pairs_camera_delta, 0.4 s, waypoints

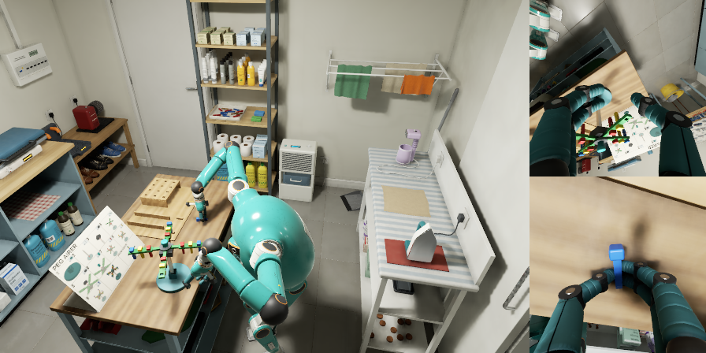R -369 252 2007, 3 81 58, -8 -58 81, 5, tips 0 -11 145, 12 11 147, -12 11 146. L -276 417 1319, -38 71 59, -69 21 -70, 36, tips 0 27 145, 12 -26 146, -12 -26 147. Base. Camera 2201, -2 -81 -58

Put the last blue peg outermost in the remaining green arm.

R: position x=-1 y=-2 z=-1 grip=-5 thumb thumb_x=+0 thumb_y=+11 thumb_z=-5 index index_x=+0 index_y=-9 index_z=-4 middle middle_x=+0 middle_y=-9 middle_z=-3 | L: grip=+1 thumb thumb_x=+0 thumb_y=+0 thumb_z=+0 index index_x=+0 index_y=-1 index_z=+0 middle middle_x=+0 middle_y=+0 middle_z=+0 | base forward=+0 left=+0 turn_left=+0.0
